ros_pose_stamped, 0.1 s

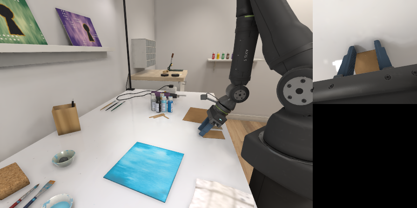R 73 -299 766, 41 -35 -84, -65 -76 0, 40. Camera 550 113 1116, -47 -81 -34, -86 50 -1
pose: {position: {x: 0.0732, y: -0.2991, z: 0.7656}, orientation: {x: 0.899, y: -0.335, z: 0.265, w: 0.097}}
gripper: {position: 0.0399}

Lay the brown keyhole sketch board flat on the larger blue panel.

pose: {position: {x: 0.0586, y: -0.2856, z: 0.7639}, orientation: {x: 0.898, y: -0.363, z: 0.232, w: 0.093}}
